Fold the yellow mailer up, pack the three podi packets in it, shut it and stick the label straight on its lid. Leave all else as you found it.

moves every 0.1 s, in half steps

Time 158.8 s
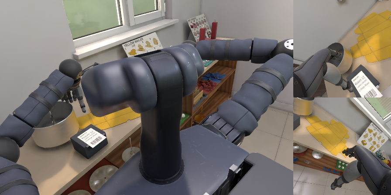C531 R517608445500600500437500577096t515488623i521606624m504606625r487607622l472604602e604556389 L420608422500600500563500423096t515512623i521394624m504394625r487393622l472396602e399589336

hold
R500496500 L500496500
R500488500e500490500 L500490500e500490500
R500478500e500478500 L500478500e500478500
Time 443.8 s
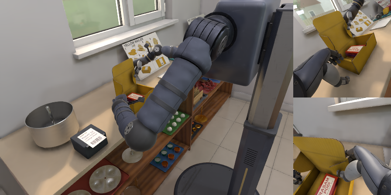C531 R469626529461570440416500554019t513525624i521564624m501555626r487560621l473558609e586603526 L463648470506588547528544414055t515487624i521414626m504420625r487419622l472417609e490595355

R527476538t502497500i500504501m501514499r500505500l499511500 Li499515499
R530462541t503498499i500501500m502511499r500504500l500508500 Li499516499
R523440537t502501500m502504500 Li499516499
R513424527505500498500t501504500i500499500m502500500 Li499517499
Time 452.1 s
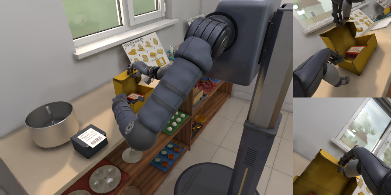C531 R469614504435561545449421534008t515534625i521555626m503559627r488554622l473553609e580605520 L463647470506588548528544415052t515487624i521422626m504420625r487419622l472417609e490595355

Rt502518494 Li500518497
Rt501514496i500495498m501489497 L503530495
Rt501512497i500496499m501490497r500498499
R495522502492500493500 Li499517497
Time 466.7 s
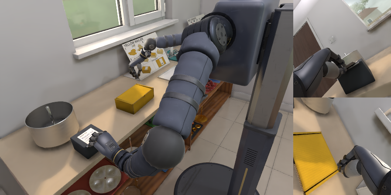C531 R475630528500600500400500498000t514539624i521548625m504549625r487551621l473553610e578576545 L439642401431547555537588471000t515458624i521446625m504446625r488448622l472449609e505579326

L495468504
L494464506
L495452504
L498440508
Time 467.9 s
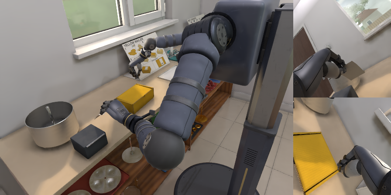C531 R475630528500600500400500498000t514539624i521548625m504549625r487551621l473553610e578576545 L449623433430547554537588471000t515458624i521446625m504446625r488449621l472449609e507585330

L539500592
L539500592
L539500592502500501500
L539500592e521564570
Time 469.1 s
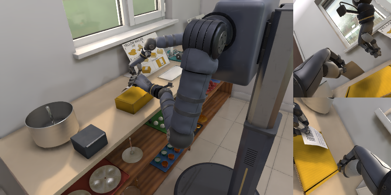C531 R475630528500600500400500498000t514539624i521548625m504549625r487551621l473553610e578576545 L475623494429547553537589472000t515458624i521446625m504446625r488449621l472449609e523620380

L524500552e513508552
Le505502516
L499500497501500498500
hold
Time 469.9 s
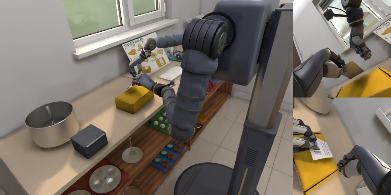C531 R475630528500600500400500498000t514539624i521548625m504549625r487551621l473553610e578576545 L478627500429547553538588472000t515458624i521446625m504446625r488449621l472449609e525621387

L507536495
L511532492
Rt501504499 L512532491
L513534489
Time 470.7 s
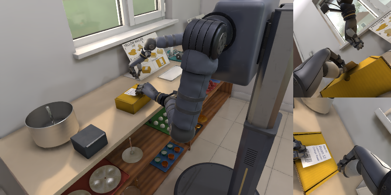C531 R475630528500600500400500498000t514539624i521548625m504549625r487551621l473553610e578576545 L482640498429547553538588472000t515458624i521446625m504446625r488449621l472449609e526621386

hold
R479510464 L502498501500498500500
R459522428i500502500 L502500501500496500500
R450528412e441516454 L500500500500496500500
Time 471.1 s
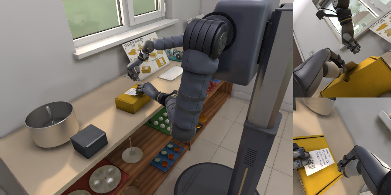C531 R471632521500600500400500498000t514539624i521548625m504549625r487551621l473553610e573578541 L482640498428547552538588473000t515458624i521446625m504446625r488449621l472449609e526622387

R452524420e445510454 L500500500
R470514450 L502500501500498500500
hold
Lt499494498
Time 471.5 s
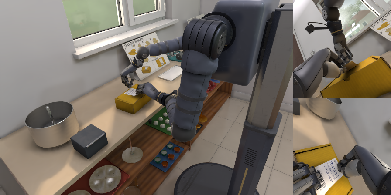C531 R464636510501600500400501498000t514539624i521548625m504549625r487551621l473553610e565580535 L482640498428547551539588473000t515458624i521446625m504446625r488449621l472449609e527621388

hold
hold
hold
R499498497 L498500499
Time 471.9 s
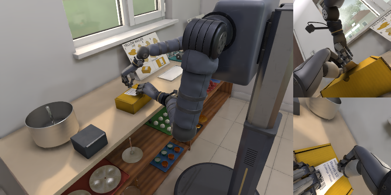C531 R465636510500600500400500498000t514539624i521548625m504549625r487551621l473553610e565580535 L482640498428547551539588473000t515458624i521446625m504446625r488449621l472449609e527621388

hold
Ri501502500
hold
hold
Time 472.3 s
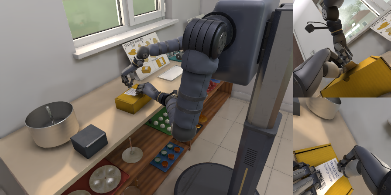C531 R464635510500600500400500498000t514539624i522548625m504549625r487551621l473553610e565580535 L482640498428547551539588473000t515458624i521446625m504446625r488449621l472449609e527621388

R500522500
R500544500i500502500
R501542498i500502500
R500528500i500502500
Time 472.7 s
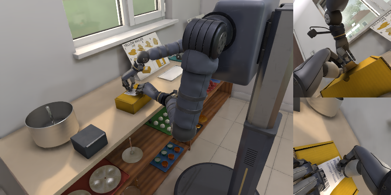C531 R464643509500600500400500498000t514539624i521548625m504549625r487551621l473553610e565582533 L482640498428547551539588473000t515458624i521446625m504446625r488449621l472449609e527621388

R502522501
R502524501t501506498i500501500
R502526501t501510497i500498499m500499500
Rt502512496i500497498m500499499
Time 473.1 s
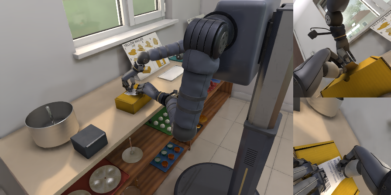C531 R464643509499600500400499498000t514539624i521548625m504549625r487551621l473553610e565583532 L482640498428547551538588473000t515458624i521446625m504446625r488449621l472449609e527621388

hold
Rt502512496
Ri499498499 Lt500495499i500503499
Rt503513497 L498500499t500498500i500501500m500501500
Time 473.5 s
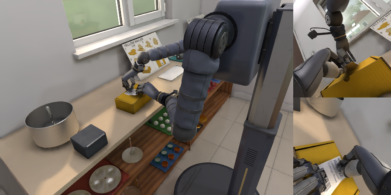C531 R464643509500600500400500498000t513540623i521547624m504549624r487551621l473553610e565583532 L482640498428547551538589473000t515458625i521446625m504446625r488449621l472449609e527621388

Lt500501500i500499500m500499500r500499500l500499500
Lt500502499i500497500m500497500r500497500l500497500
Lt500503499i500496500m500496500r500496500l500496500
Rt503510497i500498499 Lt500504499i500495500m500495500r500495500l500495500
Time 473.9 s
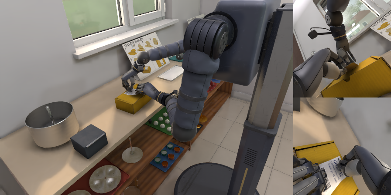C531 R464643509500600500400500498000t513540624i521547624m504549624r487551621l473553610e564583532 L482640498428547551538588473003t515461625i521444625m504444625r488447621l473447609e527621388

Ri500499499 Lt499510499i500493500m500493500r500492500l500491500
Rt502509497 Lt499510499r500491500l500493500
Lt499508499l500493500
Ri500499499 Lt499505500l500495500
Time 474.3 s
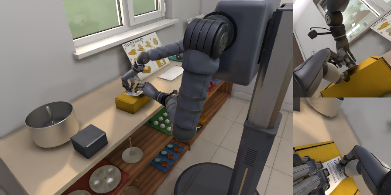C531 R464643509500600500400500498000t513539624i521547624m504549624r487551621l473553610e564583532 L482640498427546551538589474020t515472624i521437625m504437625r488437621l473438609e527621388

Rt502511496i500499499 Lt499502500
Ri500499499
Ri500499499 L501502498t499499500
Ri500499499 L510502494t499498500
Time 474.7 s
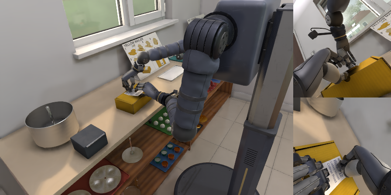C531 R464643509500600500400500498000t513540624i521547624m504549624r487551621l473553610e564583532 L482639497427546551538589474022t515473624i521437625m504437625r488437621l473435609e527621388

L521502486t499497500
Rt502511496 L530502482t499497500
Rt501511496i500500499 L533502481
Ri500500499 L525500487t500498499
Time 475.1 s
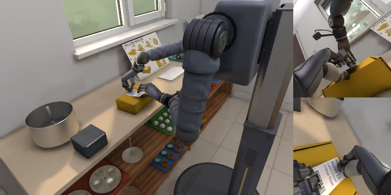C531 R464643509500600500400500498000t514540623i522547624m504548624r487551621l473553610e564583532 L487640494427546551538589474019t514470625i521437625m504437625r488437621l473435609e529622385

Rt500510496i500500499
Ri500500499
Ri500499499
Rt501509497i500499499
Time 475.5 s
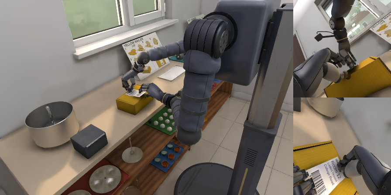C531 R464643509500600500400500498000t514540623i522547625m504548624r487551621l473553610e564583532 L488639493428547551538588473018t515469624i521437625m504437625r488437621l473435609e530622384

Rt501510497i499498499
L495504504
Rt502510497 L494506506
Rt502511497 L494506506
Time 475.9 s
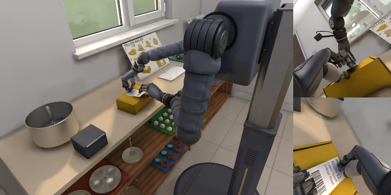C531 R464643509499600500400499498000t514540623i521547625m504548624r487551621l473553610e564583532 L488640494428547551538589474018t515469624i521437625m504437625r488437621l473435609e530622384

hold
Ri499497498
hold
L496502500
L508496473
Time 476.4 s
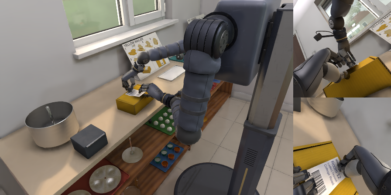C531 R464643508499600500400499498000t514541623i521548625m504549624r487551621l473553610e564583532 L488640494428547551538589474018t515469624i521437625m504437625r488437621l473435609e530622384

R502524508 L522492439
R502510508 L512484420e499488418
R501494507t502511497 L490474417e485480414
R499478506 L475470420e478472418
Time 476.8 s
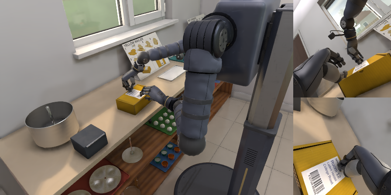C531 R465643509501600500400501498000t513541623i521548625m504549624r487551621l473553610e565583533 L490636478428547551539588473018t515469624i521437625m504437625r488437621l473435609e530619368

R503466499 L469468422e477466421
R529478484 L469466422e473462424
R552496467 L470466425
R542516473 L478480452
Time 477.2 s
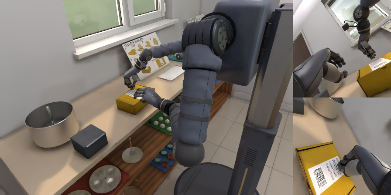C531 R470638506500600500400500498000t513541624i521548625m504549624r487551621l473553610e569583536 L483629461428547551539588473018t515469624i521437625m504437625r488437621l473435609e524611351

R515530490 L492494485
R500536500
R499534502t503504499i500500499m501500500
R502524501t502503499i501501500
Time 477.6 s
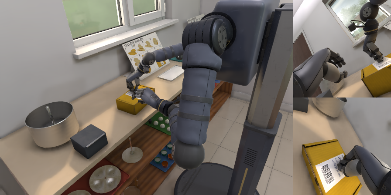C531 R472643504499600500400499498000t513541624i521548625m504549624r487551621l473553610e570586535 L482628459428547551538588473018t514469624i521437625m504437625r488437621l473435609e524609349

Rt502506498i500499499m500499500
Rt503510496i500496498m500498499
hold
R502522501t504511497
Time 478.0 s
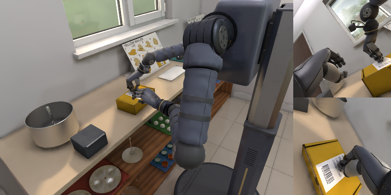C531 R472643504499600500400499498000t512541623i521547624m504549624r487551621l473553610e570586535 L482628459428547551538588473018t514469624i521437625m504437625r488437621l473435609e524610349

R502508501e500496504
R502492501
R499476502
R503464499
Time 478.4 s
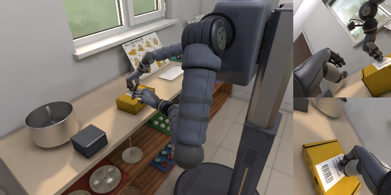C531 R472641505500600500400500498000t513542624i521547624m504550625r487551621l473553610e570584536 L482628459428547551539588473018t514469624i521437625m504437625r488437621l473435609e524610349

R531476480t503509497
R556498464
R543518471
R516528488
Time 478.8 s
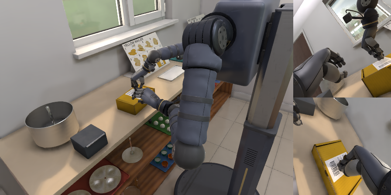C531 R479639500500600500400500498000t513542624i521547624m504550625r487551621l473553610e575586538 L482628459428547551539588473018t514469624i521437625m504437625r488437621l473435609e524610349

R501534498
R497534501
R500522500t502502499i500501500m500499500
Rt503507498i499500500m500499500
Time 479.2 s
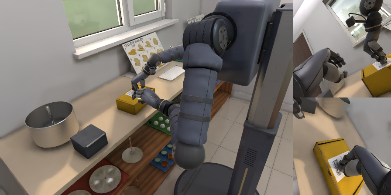C531 R480643499499600500400499498000t512542623i521547624m504550625r487551621l473553610e576588536 L482628459428547551538588473018t514469624i521437625m504437625r488437621l473435609e524610349

Rt504510497i499497499m500498500
Rm500498499
hold
R502506501t504505498i500501499m500503500r500504501l499504500
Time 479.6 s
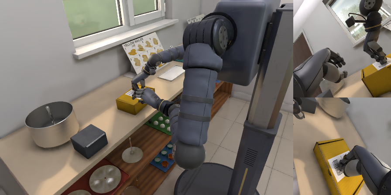C531 R480644499500600500400500498000t512542624i521548625m504550624r487551621l473553610e576588536 L482628459428547551538588473018t514469624i521437625m504437625r488437621l473435609e524610349

R501490503t503493500i500511501m500511501r500508500l499508500
R499474502t502482501i501519500m500514501r500519501l500513500e499484511
R502460501t502482502i501518501m500517501r500516500l500512500e499478515
R517450507t500487501i500514500
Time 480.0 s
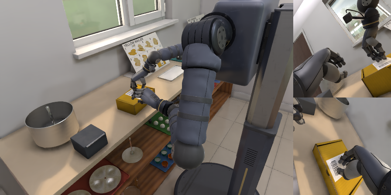C531 R480640499500600500400500498013t515532624i521560626m504561625r487563622l472563610e575585538 L482628459428547551539588473018t514469624i521437625m504437625r488437621l473435609e524610349

R531442514l500507500
R547448527
R559462539
R564468541
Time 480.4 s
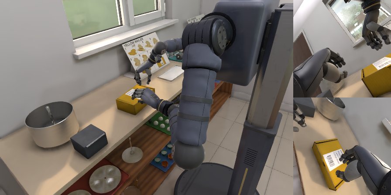C531 R490628505500600500400500498031t515524624i521570626m504570626r487570622l472572610e584581546 L482628459428547551539588473018t514469624i521437625m504437625r488437621l473435609e524610349

R566470542
R566472542
R560474540e566466529
R540484524
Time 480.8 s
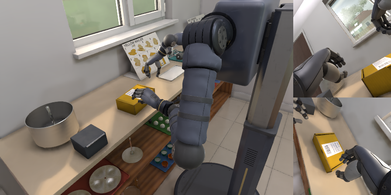C531 R504622514500600500400500498031t515524625i521570626m504570626r487570622l472572610e600575553 L482628459428547551539588473018t514469624i521437625m504437625r488437621l473435609e524610349

R514494508
R500500500
hold
hold
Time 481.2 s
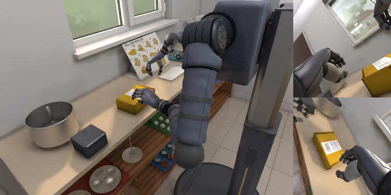C531 R506621515500600500400500498031t515524624i521570626m504570626r487570622l472572610e601574554 L482628459428547551539588473018t514469624i521437625m504437625r488437621l473435609e524609349

hold
R502500501
R501500503
hold
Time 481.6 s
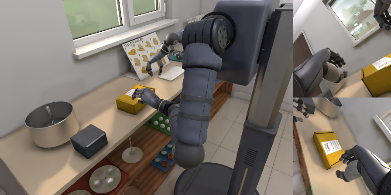C531 R506621515500600500400500498031t515524624i521570626m504570626r487570622l472572610e602574554 L482628459428547551539588473018t514469624i521437625m504437625r488437621l473435609e524609349

hold
hold
hold
hold
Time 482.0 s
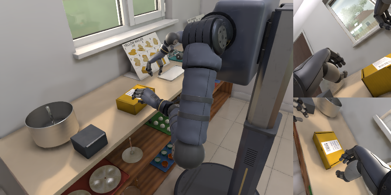C531 R506621515500600500400500498031t515524624i521570626m504570626r487570622l472572610e602574554 L482628459428547551539588473018t514469624i521437625m504437625r488437621l473435609e524609349

hold
hold
hold
hold
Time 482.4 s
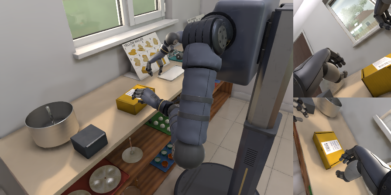C531 R506621515500600500400500498031t515524624i521570626m504570626r487570622l472572610e602573554 L482628459428547551539588473018t514469624i521437625m504437625r488437621l473435609e524609349

done
